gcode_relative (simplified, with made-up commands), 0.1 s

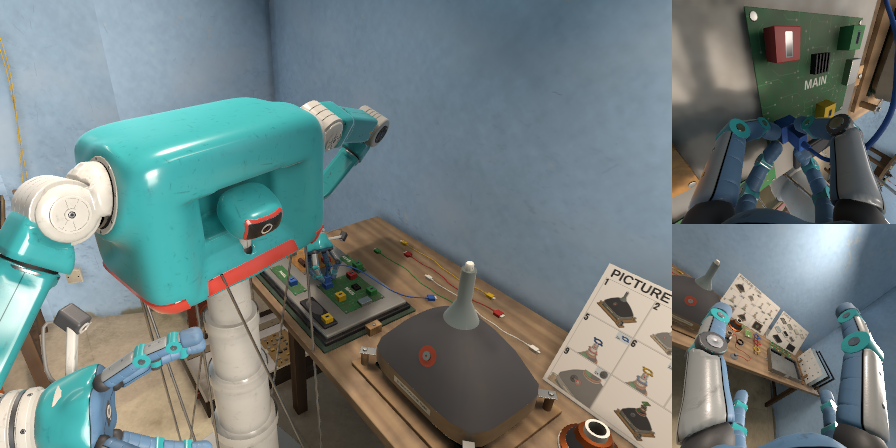R 439 -319 454, 53 84 -7, 85 -53 1, 126, tips 0 -73 123, 72 0 123, 0 72 123, -72 0 123. L -6 322 56, 52 -24 -82, 80 49 36, 22, tips 0 23 121, 13 0 118, 0 -12 117, -24 0 122. Base. Camera 742 -454 801, -59 65 -47, 74 67 0

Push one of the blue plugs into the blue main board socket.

T2 G91 G1 X0.0 Y0.0 Z0.0 A0.0 B0.0 C0.0 S43.5
T2 M100 (thumb) 0.0 -1.7 0.4
T2 M100 (index) 1.8 0.0 1.2
T2 M100 (middle) 0.0 -1.3 1.3
T2 M100 (ring) 1.6 0.0 0.2
